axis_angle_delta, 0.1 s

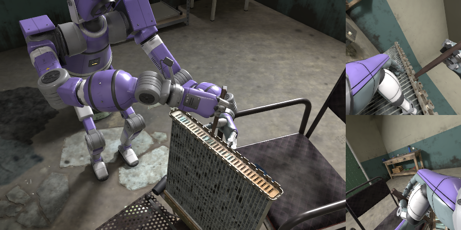R 721 167 942, -5 84 -54, 96 18 19, 2, tips 18 34 106, 19 55 108, 6 45 63, -10 43 55. L 733 122 823, 14 -98 11, -99 -14 0, 90, tips 16 6 124, 21 -99 125, 4 -100 125, -12 -100 121. Camera 1203 -295 1495, -63 38 -68, 52 85 -1

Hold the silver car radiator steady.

right position: 0.0 0.5 -0.6; rotation: -1.00 -0.04 0.00 1.8; gripper: 0.0; thumb: -0.1 1.6 -0.9; index: 0.6 -2.3 -2.2; middle: 0.0 -0.1 0.0; ring: 0.0 0.0 0.0
left position: 0.0 -0.3 0.0; gripper: 9.1; thumb: 0.0 0.1 0.0; index: 0.0 0.0 0.0; middle: 0.0 0.1 0.1; ring: 0.0 0.0 0.0
